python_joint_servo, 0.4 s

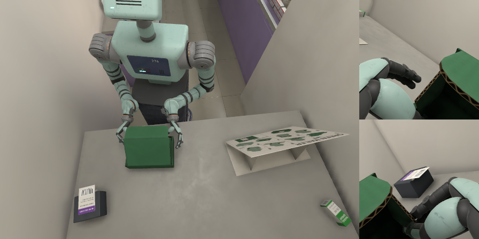R joints -7 14 -36 127 -35 -56 146, 416 -95 904, 76 59 -27, 62 -79 0, 2, tips 14 30 104, 18 45 106, 3 45 105. L joints -10 12 -43 128 -46 -75 164, 383 127 902, 89 -36 -27, -37 -93 0, 74, tips 12 4 105, 18 -82 105, 3 -82 106. Torso joints 255. Base. Camera 627 245 1713, -42 -10 -90, -15 99 -4
right.servo_j([-0.115, 0.240, -0.637, 2.217, -0.605, -0.982, 2.556])
right.gripper.move(0.002)
right.move_thumb(0.014, 0.030, 0.104)
right.move_index(0.018, 0.045, 0.106)
right.move_middle(0.003, 0.045, 0.105)
left.servo_j([-0.178, 0.217, -0.751, 2.241, -0.809, -1.318, 2.867])
left.gripper.move(0.074)
left.move_thumb(0.012, 0.004, 0.105)
left.move_index(0.018, -0.082, 0.105)
left.move_middle(0.003, -0.082, 0.106)
torso.move(0.255)
base.move(0.000, 0.000, 0.000)

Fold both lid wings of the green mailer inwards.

right.servo_j([-0.114, 0.244, -0.637, 2.216, -0.599, -0.980, 2.554])
right.gripper.move(0.000)
right.move_thumb(0.015, 0.036, 0.103)
right.move_index(0.017, 0.037, 0.104)
right.move_middle(0.003, 0.044, 0.105)
left.servo_j([-0.283, 0.218, -0.763, 2.300, -0.886, -1.260, 2.848])
left.move_thumb(0.013, 0.005, 0.105)
left.move_middle(0.004, -0.082, 0.106)
